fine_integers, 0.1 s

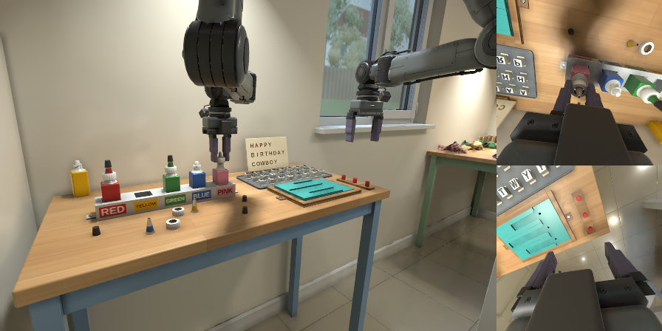R 219 -250 180, 0 0 -100, 0 -100 0, 94. L 287 224 121, 0 0 -100, -23 97 0, 30. Base. Camera -459 378 269, 93 -31 -22, -31 -95 2
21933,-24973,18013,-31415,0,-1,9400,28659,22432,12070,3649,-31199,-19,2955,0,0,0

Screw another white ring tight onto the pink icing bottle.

21936,-24974,18016,-31415,0,-1,9400,28668,22435,12022,3652,-31199,-21,2264,-1,1,3
